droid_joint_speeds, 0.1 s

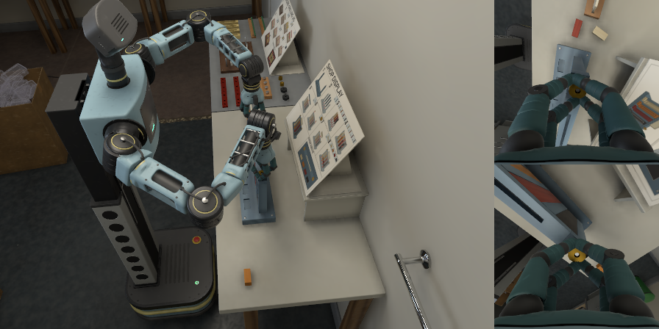R joints 71 41 -68 105 78 -102 106, 462 -149 245, 0 1 -100, 70 -72 -1, 0, tips 19 -6 131, 19 4 130, -19 9 132, -19 0 129. L joints 100 41 -103 104 96 -82 -106, 464 146 244, 0 1 -100, 98 22 0, 0, tips 20 0 129, 19 -8 132, -19 -1 130, -19 9 132. Torso joints 783. Base. Camera 369 -977 1180, 4 68 -73, 99 -10 -4

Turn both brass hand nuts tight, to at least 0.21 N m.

[-0.04, -0.01, 0.04, 0.01, -0.05, -0.02, 2.08, 1.00, 0.000, 0.000, 0.000, 0.000, -0.011, 0.000, 0.000, -0.011, -0.004, 0.000, 0.013, 0.003, -0.08, 0.02, 0.06, -0.03, -0.02, -0.02, -2.08, 1.00, 0.000, 0.000, 0.000, 0.000, 0.011, -0.017, 0.000, 0.010, -0.010, 0.000, -0.016, -0.008, 0.000, 0.000, 0.000, 0.00]
